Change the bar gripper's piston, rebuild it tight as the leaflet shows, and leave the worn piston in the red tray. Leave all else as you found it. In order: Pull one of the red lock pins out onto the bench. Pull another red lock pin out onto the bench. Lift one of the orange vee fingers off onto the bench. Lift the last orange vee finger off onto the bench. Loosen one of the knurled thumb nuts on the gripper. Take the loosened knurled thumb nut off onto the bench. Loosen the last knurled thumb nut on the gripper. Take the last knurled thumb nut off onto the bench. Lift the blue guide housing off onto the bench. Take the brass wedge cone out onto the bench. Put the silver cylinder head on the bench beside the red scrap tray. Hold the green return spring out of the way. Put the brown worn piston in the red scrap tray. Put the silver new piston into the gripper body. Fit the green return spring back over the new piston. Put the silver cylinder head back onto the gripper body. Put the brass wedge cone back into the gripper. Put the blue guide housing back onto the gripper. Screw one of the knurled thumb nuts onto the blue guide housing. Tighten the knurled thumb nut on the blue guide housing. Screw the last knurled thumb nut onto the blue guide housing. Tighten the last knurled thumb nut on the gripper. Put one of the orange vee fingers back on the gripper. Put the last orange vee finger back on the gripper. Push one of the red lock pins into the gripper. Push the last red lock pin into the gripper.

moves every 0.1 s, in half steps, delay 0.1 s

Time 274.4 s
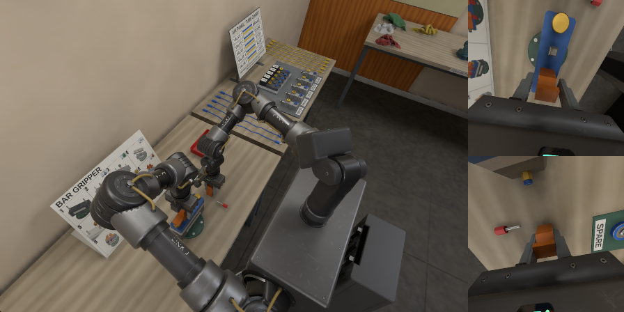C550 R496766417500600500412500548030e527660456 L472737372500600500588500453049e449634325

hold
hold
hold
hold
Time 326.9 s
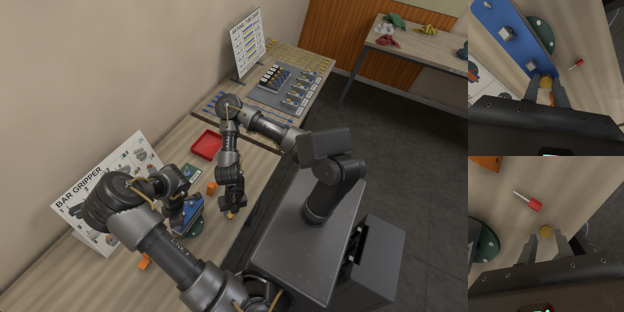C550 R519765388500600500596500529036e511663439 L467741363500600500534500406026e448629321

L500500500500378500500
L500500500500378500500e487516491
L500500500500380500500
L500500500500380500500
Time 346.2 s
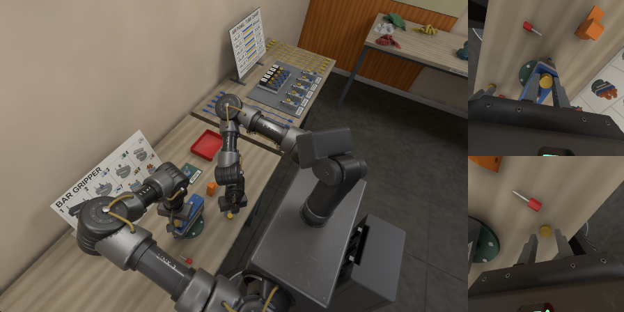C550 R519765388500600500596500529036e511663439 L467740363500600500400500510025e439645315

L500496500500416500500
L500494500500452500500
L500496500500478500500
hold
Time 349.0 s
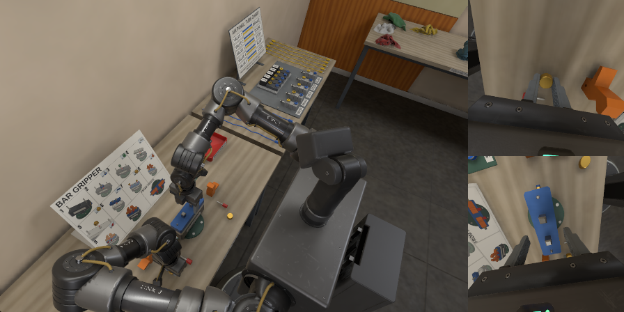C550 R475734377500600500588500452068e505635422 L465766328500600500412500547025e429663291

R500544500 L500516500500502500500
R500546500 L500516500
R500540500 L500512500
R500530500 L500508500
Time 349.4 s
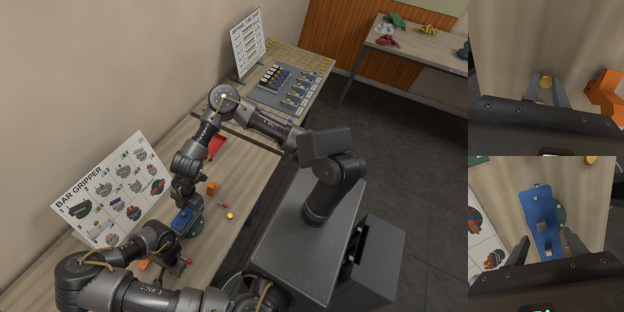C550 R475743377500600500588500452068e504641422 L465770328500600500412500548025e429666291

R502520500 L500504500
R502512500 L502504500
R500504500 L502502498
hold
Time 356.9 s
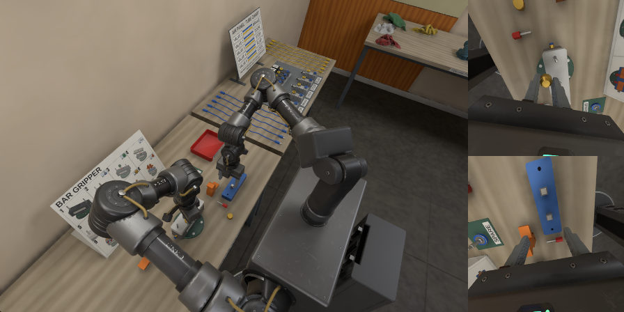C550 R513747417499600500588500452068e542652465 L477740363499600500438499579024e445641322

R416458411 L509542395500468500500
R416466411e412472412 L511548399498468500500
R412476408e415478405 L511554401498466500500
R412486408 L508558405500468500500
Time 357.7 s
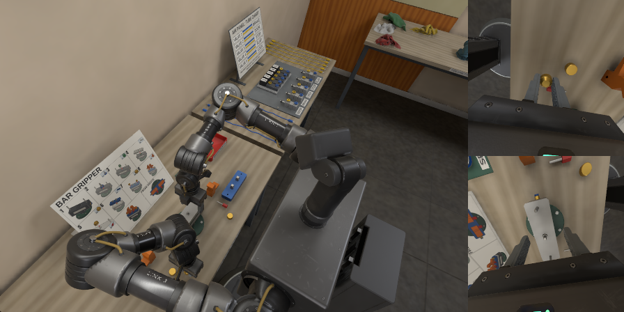C550 R477740379501600500588500452068e506645429 L480762325500600500412500548024e432661303

R491526493 L502520494500500500500
R498514500 L502510500
R500508500 L502504500
hold
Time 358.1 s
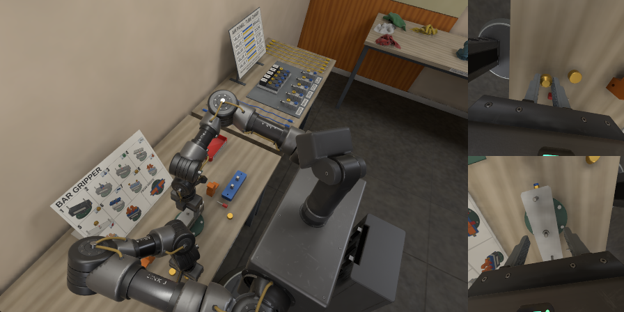C550 R475745378500600500588500452068e503649424 L480766324500600500412500548024e432667300

L500500500
hold
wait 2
R500512500 L500510500
R500524500 L500518500
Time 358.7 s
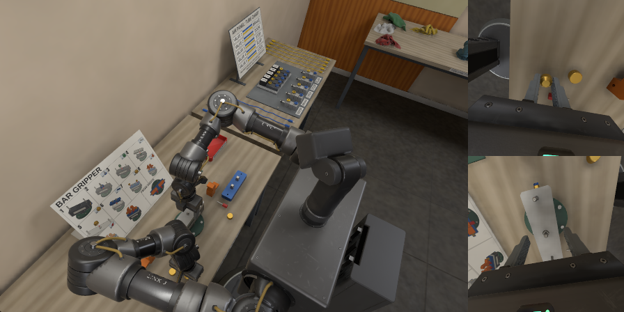C550 R475745378500600500588500452068e503650425 L480766324500600500412500548024e432667300

R502526500 L500520500
R502522500 L500516502
R502516500 L500510500
R500508500 L502506500e498500502
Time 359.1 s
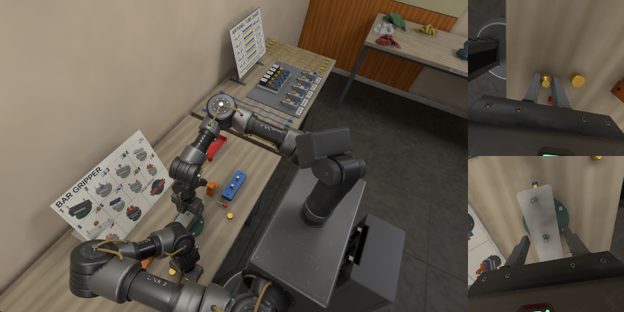C550 R475750378500600500588500452068e503653424 L480770324500600500412500548024e432671300

hold
L500500500
hold
R500500498500500500475 L500500500500500500517
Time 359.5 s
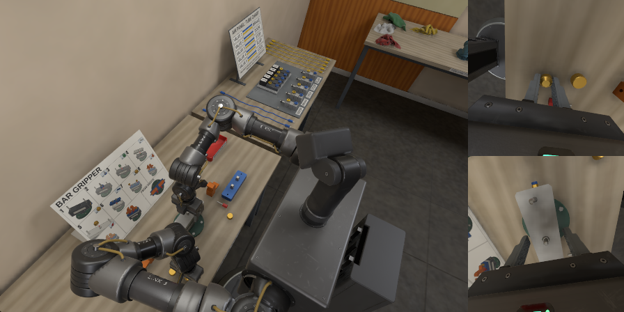C550 R475752378500600500588500452068e503654424 L480771324500600500412500548024e432671301

hold
R500502500
hold
hold
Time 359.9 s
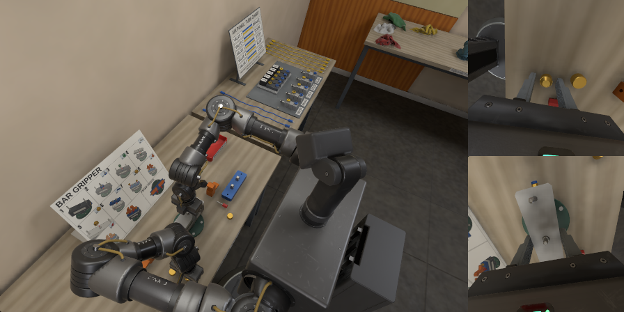C550 R475752377500600500588500452052e502654424 L480771324500600500412500548041e432671300

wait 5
L500502502
hold
hold
hold
R500480500 L498488500
R500456500 L498476500
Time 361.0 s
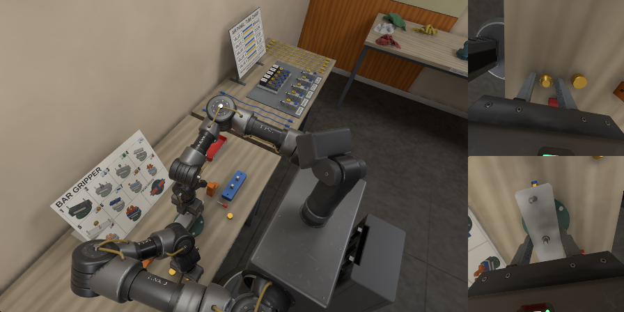C550 R475752377500600500588500452052e502654424 L480771324500600500412500548041e432671301

R500436500 L500462506500502500500
R502422502 L501452514500506500500
R504414506 L498444530500516500500
R507414516e523432512 L497440548500528500500
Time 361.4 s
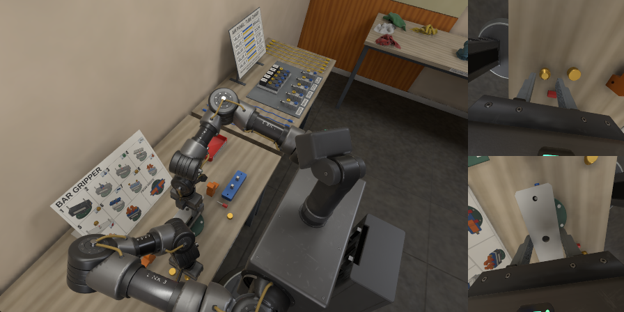C550 R475740378500600500588500452052e504646425 L480764325500600500413500549041e432664302

R519428543e536436532 L496442558500538500500
R531446574e554436553 L494444567500544500500
R545478599e565460574 L495448571498546500500
R550504613e570490586 L497452572498546500500
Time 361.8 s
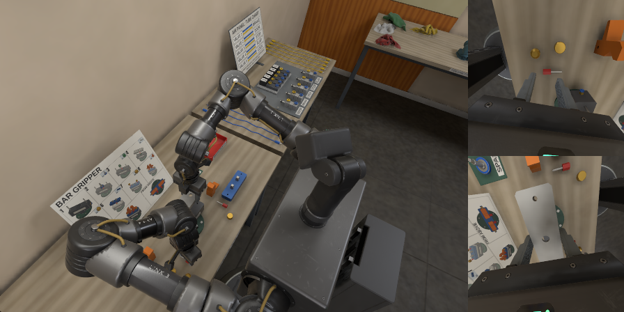C550 R479725386500600500588500452052e512632432 L478751337500600500429500570041e435652307

R552526619e572516589 L495456575500546500500
R550540613e570528582 L493462575502544500500
R547548607 L491468577502544500500
R547552605 L493474577500544500500
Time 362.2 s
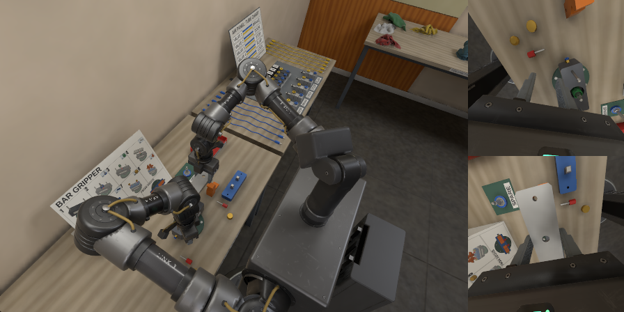C550 R490730411500600500588500452052e527634451 L477741353500600500457500590041e440643315

R545556603 L493482579500544500500
R545562603 L493494577502542500500e535488546
R545566601 L494514565502532502500e531504544
R542568595 L497526548502520502500
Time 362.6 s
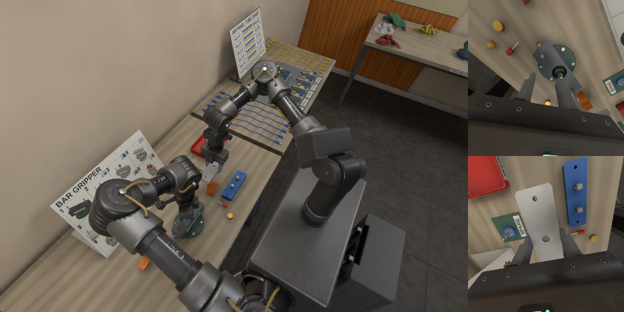C550 R499743434500600500588500453052e543644465 L476738370501600500488501599041e447639324

R540572588 L498532528500510500500
R533570576e548556525 L499532514
R523556551e533548516 L498526504
R514540529e515532507 L500518500e498512500
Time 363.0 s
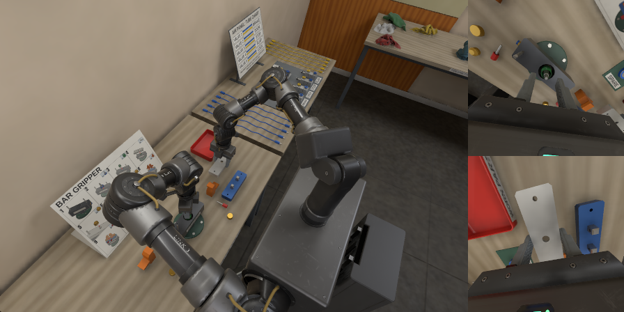C550 R507757451500600500588500453052e555655472 L475743377500600499498501600041e450644331

R505522512 L500510500
R500510502 L500504498
L500502498
hold
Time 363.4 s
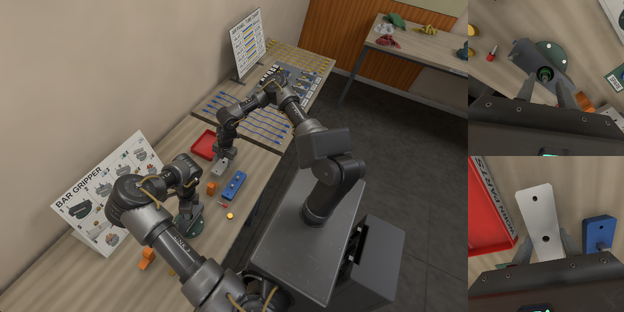C550 R510765457500600500588500452052e557660473 L475747378500600500497500600041e450646331

hold
R500510498 L500514498
R500524498 L500526498
R500524500 L500526498
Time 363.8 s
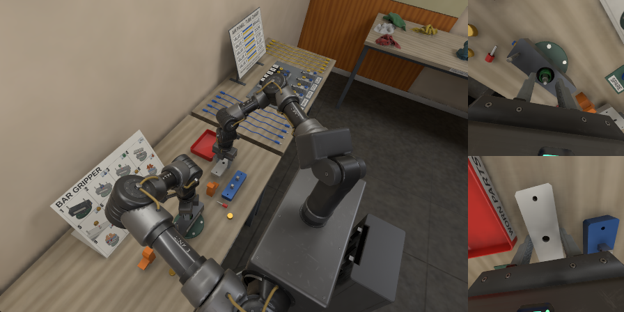C550 R510767457500600500588500452052e557661473 L475749378500600500497500600041e450647331

R498514500 L500516500
Re500510500
R502498498 L502502498
hold
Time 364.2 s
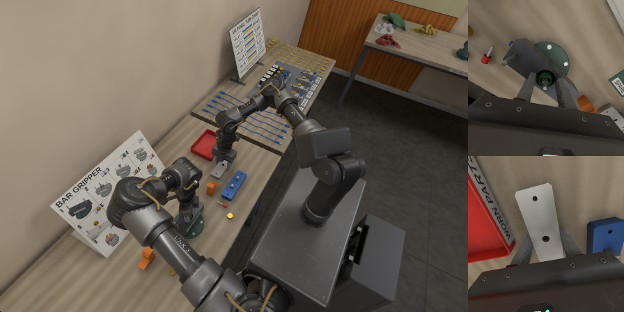C550 R509770457500600500588500452052e556664472 L475752378500600499497501600041e450650332

R500500500500500500516 L500500498502500500480
hold
L500500500500500500500
hold
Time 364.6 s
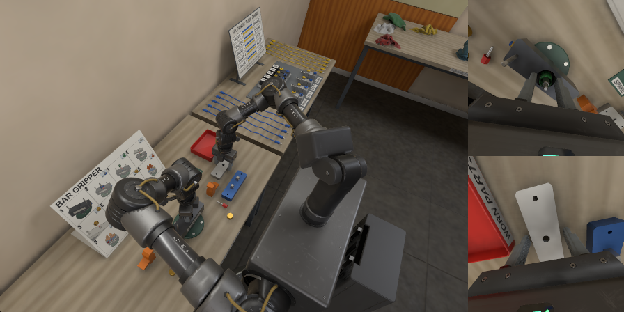C550 R510770457500600500588500452066e556664472 L475752377500600501497499600038e450650332

hold
hold
R502500500 L500500500500500500495
hold
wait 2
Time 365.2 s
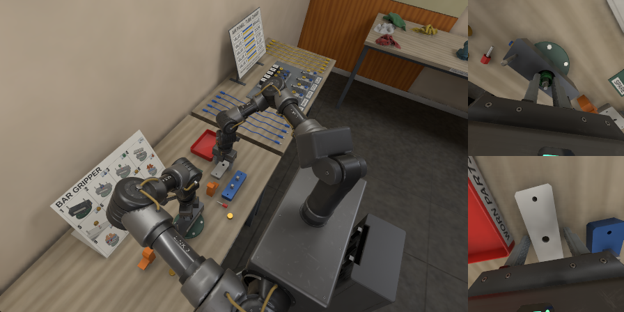C550 R510770457500600500588500452068e556664472 L475752378500600500497500600025e450650332

R500478498 L500486500
R498454496 L500470500
R493428482500504500500 L500456500
R485414463500510500493 L502448498
R470412436500520500500 L500444496
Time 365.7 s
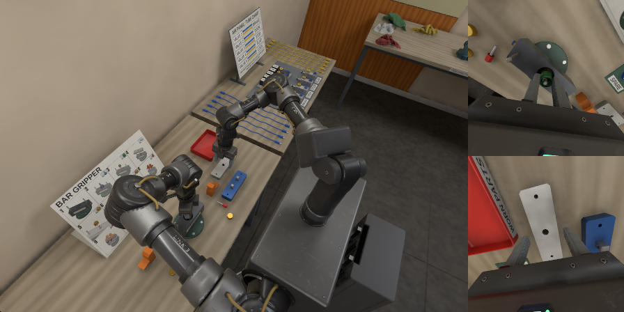C550 R509762456500600500587500451068e558659473 L475747378500600500497500600025e450646331

R460424410500530498484 L497446490
R455440397500536498500e425460463 L492454470500496500500
R453452391500536498491e419468457 L485462449500490500500
R450460387500536500500e412476446 L481472429500486498500
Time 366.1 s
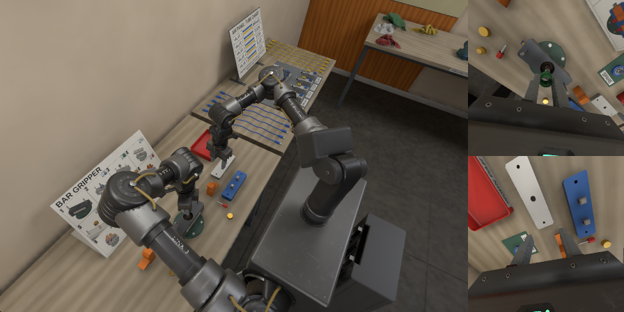C550 R502745438500600500576500435052e547650468 L474735375499600500496500600025e449638327

R450468385500538500490e410474436 L478484413498484498500e461478428
R450474383500538500500e407478426 L476494405498482500500
R448480379500538500495e408486420 L475500403500482500500
R448488379498538500500e411480406 L475508403500482500500
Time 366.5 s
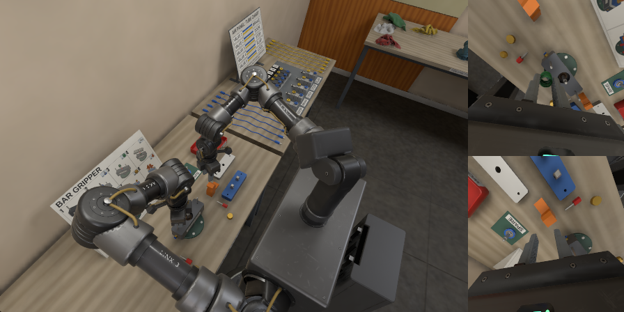C550 R491738414500600501555501417033e528644455 L470731358500600500485500599025e441633312

R448494381498536500500e419480401 L476512407498484500500
R450502389500528500500e427498405 L481514423498488500500
R457512399500520500500e438518414 L486514443500492500500
R469520428e458520437 L492512464
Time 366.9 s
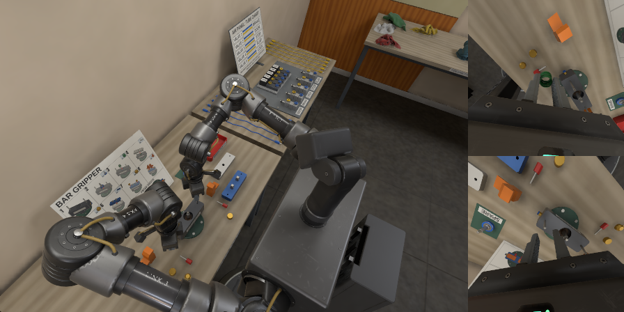C550 R481737392500600500535500406028e510642434 L465733340500600500474500597025e434635295

R481524457 L497510478
R491518483498500502500 L499506490498500500500
R498512496 L500504498
R502506500 L500502500
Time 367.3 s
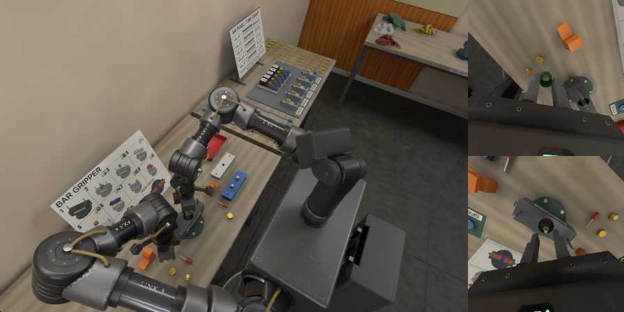C550 R475741378501600500529500404028e504646424 L464736333500600500472500596025e432636290

hold
hold
hold
R500518502
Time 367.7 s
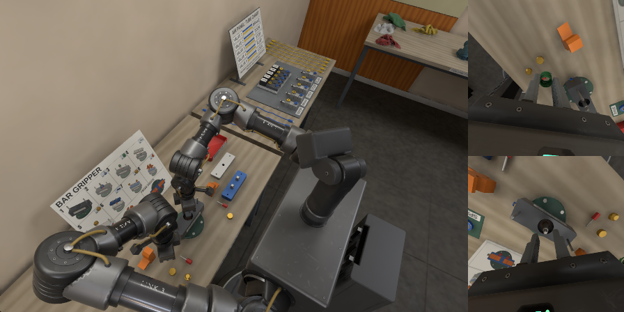C550 R475742377500600500529500404028e504647425 L463736333500600500472500596025e432637290

R500536502
R500542500
R500538500
R500526500 L500500500
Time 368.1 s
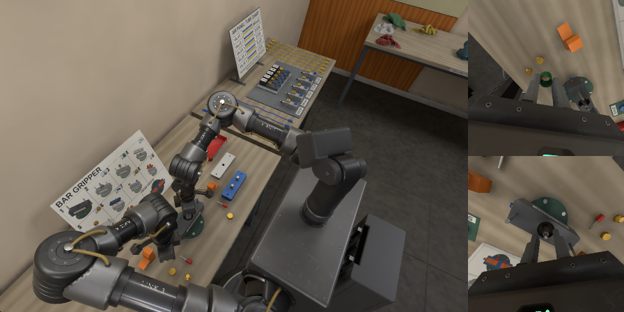C550 R475748378500600500529500404028e503651424 L463736333500600500472500596025e432637290

R502514500
hold
R500502500
R500500500500500500479
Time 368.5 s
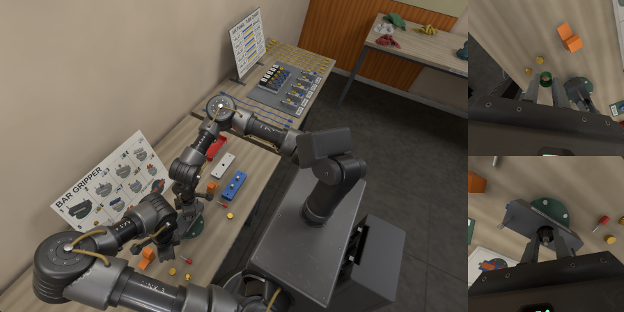C550 R475752378500600500529500404028e502654424 L463736333500600500472500596025e432637290

R500500500
hold
R500500500
hold
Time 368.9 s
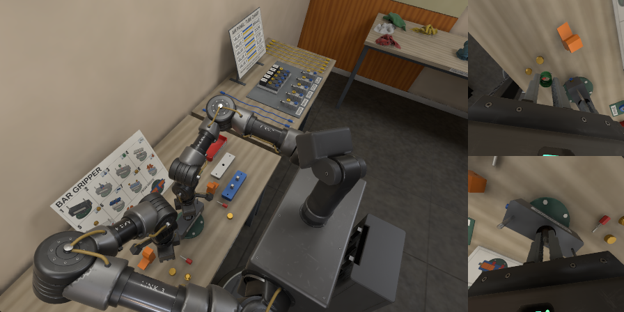C550 R475752378500600500529500404011e502654424 L463736333500600500472500596025e432637290

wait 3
R500480500
R500458500
R500438500
R502428504
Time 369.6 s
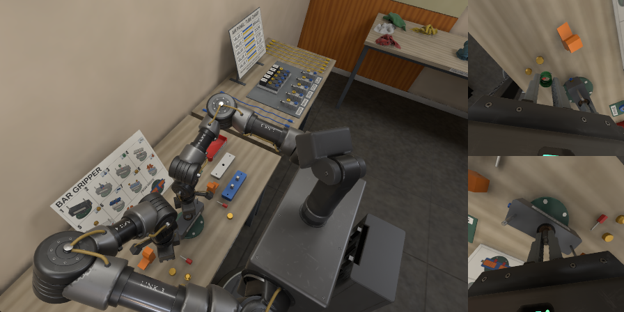C550 R475748378500600500529500404011e503651425 L463736333500600500472500596025e432637290

R504420526
R508422554
R512442587e550450559
R515466609
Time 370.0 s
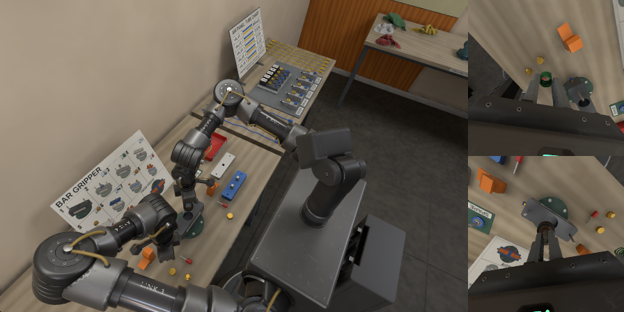C550 R475734381500600500529500404011e508640430 L463736332500600500472500596025e432637290

R516486621
R516500623
R516510623
R516516621
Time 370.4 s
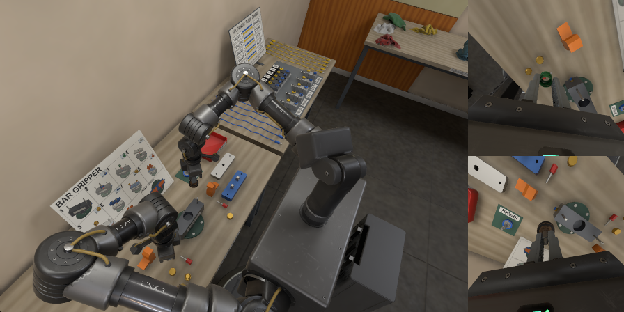C550 R478728405500600499529500404011e521636446 L463736333500600500472500596025e432637290

R516522623
R516526621e551510543
R518528621e547514537
R516528617e542518533
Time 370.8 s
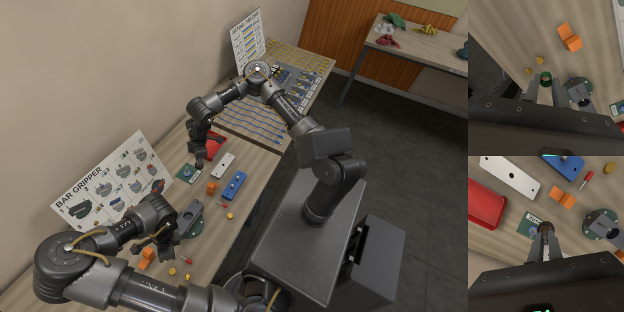C550 R482732431500600499529499404011e534639458 L463736333500600500472500596025e432637290

R518534619
R516536617
R516538617
R514540615e513544515
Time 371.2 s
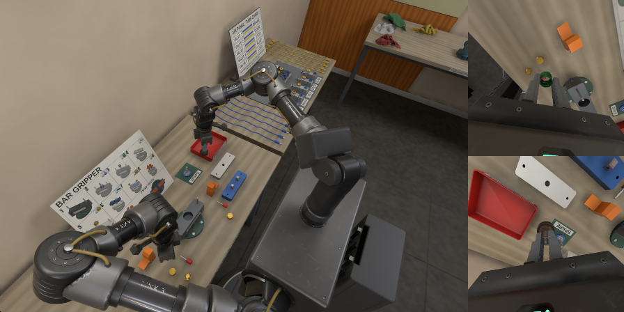C550 R486739457500600499529499404011e541644464 L463736333500600500472500596025e432637290

R513540605
R510538594
R507530570e494542502
R505522544
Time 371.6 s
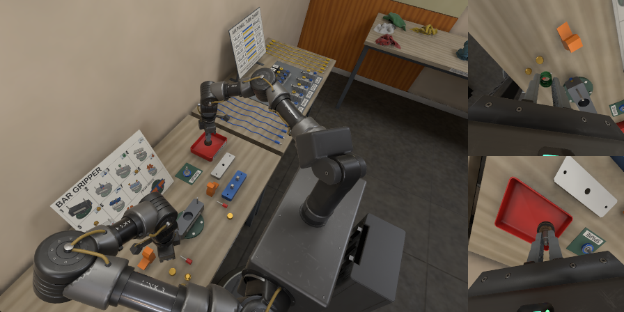C550 R489749483500600499529499404011e542653466 L463736333500600500472500596025e432637290

R503514522
R501508510
hold
hold
